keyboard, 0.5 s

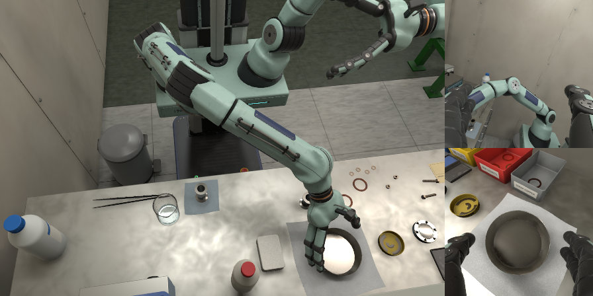R 343 911 239, 39 79 -47, -77 -1 -64, 152, tips 0 -88 176, 15 88 178, -15 87 178. L 249 463 576, -99 7 -8, -11 -42 90, 152, tips 0 92 177, 15 -91 178, -15 -91 178. Camera 1876, 2 86 51, 100 -2 0

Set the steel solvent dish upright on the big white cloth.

R> a20 r73 w25
